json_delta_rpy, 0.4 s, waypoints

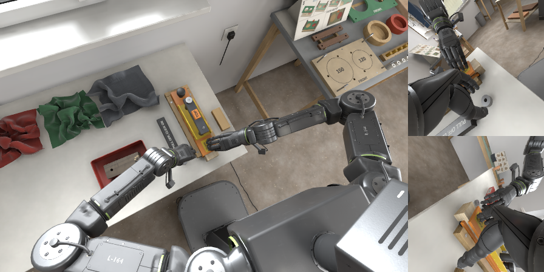R 369 -22 53, 38 8 -92, -13 99 3, 81, tips 12 -10 103, 18 91 103, 4 89 105, -11 90 102, -24 88 86. L 353 138 44, 0 0 -100, -12 99 0, 40, tips 12 -13 104, 18 -65 105, 3 -66 105, -10 -66 102, -23 -68 92. Base. Camera 244 231 866, 20 -23 -95, -36 -92 15

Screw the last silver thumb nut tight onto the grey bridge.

{"right": {"position": {"x": 1.2, "y": -0.7, "z": -6.2}, "rotation": {"roll": -1.8, "pitch": -0.1, "yaw": -0.1}, "thumb": {"thumb_x": 0.0, "thumb_y": -0.3, "thumb_z": 0.8}, "index": {"index_x": 5.6, "index_y": -2.1, "index_z": 0.0}, "middle": {"middle_x": 0.3, "middle_y": 0.6, "middle_z": 0.1}, "ring": {"ring_x": 0.0, "ring_y": 0.1, "ring_z": 0.0}, "little": {"little_x": -0.1, "little_y": -0.5, "little_z": 0.2}}, "left": {"position": {"x": 0.1, "y": -0.9, "z": -29.5}, "grip": 0.40, "thumb": {"thumb_x": 0.1, "thumb_y": -3.8, "thumb_z": 0.0}, "index": {"index_x": 0.0, "index_y": 4.4, "index_z": 0.0}, "middle": {"middle_x": 0.0, "middle_y": 3.1, "middle_z": 0.0}, "ring": {"ring_x": 0.0, "ring_y": 4.9, "ring_z": 0.0}, "little": {"little_x": 0.0, "little_y": 4.0, "little_z": 0.0}}, "base": {"forward": 0.2, "left": 0.1, "turn_left": 0.0}}
